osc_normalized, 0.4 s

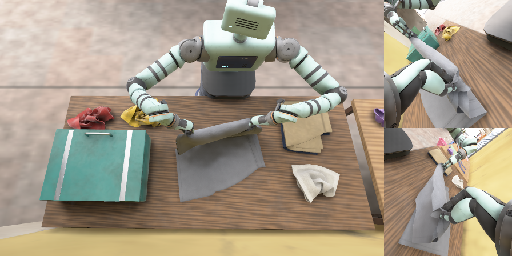R 484 -240 256, 8 1 -100, 9 100 1, 0, tips 12 29 104, 18 42 105, 4 42 105. L 412 89 162, -9 0 -100, -9 100 1, 0, tips 13 -28 104, 18 -40 105, 3 -39 106. Base. Camera 777 -206 1135, -33 -1 -94, -1 100 -1

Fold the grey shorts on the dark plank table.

[-0.002, -0.002, 0.003, 0.000, 0.000, 0.000, 1.00, 0.000, 0.000, 0.000, 0.000, 0.000, 0.000, 0.000, 0.000, 0.000, -0.002, 0.000, 0.001, 0.000, 0.000, 0.000, 1.00, 0.000, 0.000, 0.000, 0.000, 0.000, 0.000, 0.000, 0.000, 0.000, 0.000, 0.000, 0.000]
